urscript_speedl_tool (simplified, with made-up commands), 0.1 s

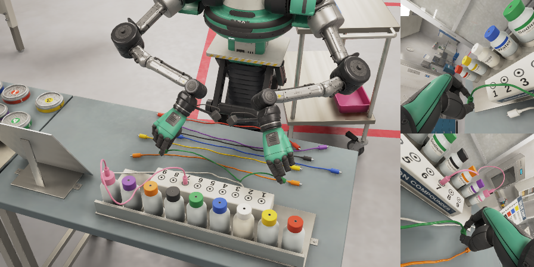R -150 998 1121, -35 93 6, -51 -14 -85, 1, tips 17 35 124, 20 59 126, 7 45 63, -10 43 56, -22 42 51. L 193 947 935, 32 93 -17, 6 16 99, 3, tips 15 -33 124, 16 -58 126, 7 -45 63, -10 -42 56, -22 -41 51. Base. Camera 1072, -2 64 77, 100 3 0

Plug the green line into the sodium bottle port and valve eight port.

right: speedl(in_tool([0.052, 0.011, -0.030, 0.00, 0.92, 0.52]), a=5)
right: rq_move(255)
right: set_thumb([0.000, 0.000, 0.000])
right: set_index([0.000, 0.000, 0.000])
right: set_middle([0.000, 0.000, 0.000])
right: set_ring([0.000, 0.000, 0.000])
right: set_little([0.000, 0.000, 0.000])
left: speedl(in_tool([0.219, -0.079, -0.139, -0.06, 0.93, -0.62]), a=5)
left: rq_move(255)
left: set_thumb([0.001, -0.017, -0.005])
left: set_index([0.006, 0.020, -0.009])
left: set_middle([0.000, 0.000, 0.000])
left: set_ring([0.000, 0.000, 0.000])
left: set_little([0.000, 0.000, 0.000])
set_base([0.000, 0.000, 0.00])
